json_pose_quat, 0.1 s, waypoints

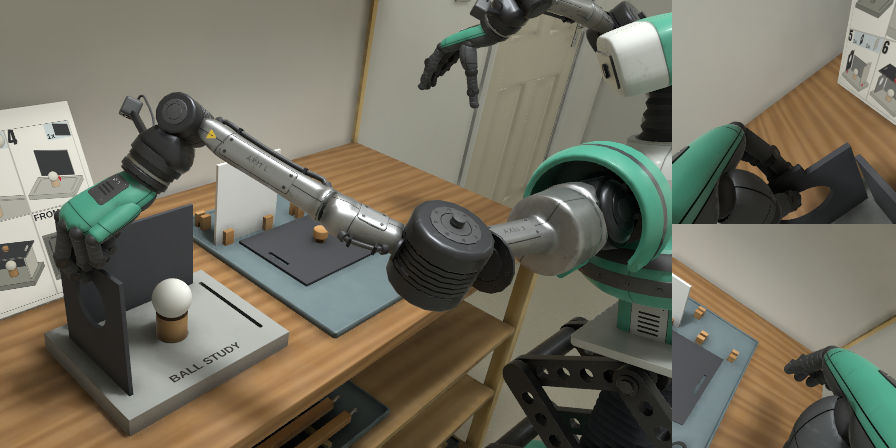R 454 77 1098, 0 0 -100, 100 0 0, 96, tips 15 -12 123, 21 106 124, 4 106 125, -13 107 122, -28 104 102. L 439 769 954, 11 5 -99, 0 -100 -5, 0, tips 17 -38 125, 23 -54 126, 8 -53 125, -10 -42 56, -22 -41 51. Base. Camera -208 1022 1395, 61 -64 -47, -67 -73 12
{"right": {"position": [0.454, 0.077, 1.098], "rotation": [0.000, -0.707, -0.707, 0.000], "gripper": 0.096, "thumb": [0.015, -0.012, 0.123], "index": [0.021, 0.106, 0.124], "middle": [0.004, 0.106, 0.125], "ring": [-0.013, 0.107, 0.122], "little": [-0.028, 0.104, 0.102]}, "left": {"position": [0.439, 0.769, 0.954], "rotation": [0.025, -0.998, 0.003, -0.054], "gripper": 0.000, "thumb": [0.017, -0.038, 0.125], "index": [0.023, -0.054, 0.126], "middle": [0.008, -0.053, 0.125], "ring": [-0.010, -0.042, 0.056], "little": [-0.022, -0.041, 0.051]}, "base": [0.000, 0.000, 0.000]}

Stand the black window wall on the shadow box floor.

{"left": {"position": [0.433, 0.769, 0.945], "rotation": [0.027, -0.997, 0.004, -0.069], "thumb": [0.019, -0.068, 0.111], "index": [0.020, -0.037, 0.119], "middle": [0.005, -0.038, 0.117], "ring": [-0.010, -0.041, 0.058], "little": [-0.021, -0.041, 0.052]}, "base": [0.000, 0.000, 0.001]}
